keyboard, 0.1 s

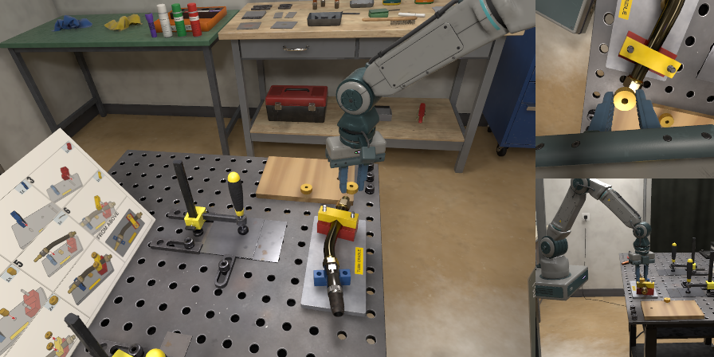R 144 517 610, 0 100 1, -99 0 -12, 27. Base. Camera 626, -5 62 78, 100 8 0

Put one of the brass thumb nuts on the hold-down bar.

> a1 r3 s10 q4 x26
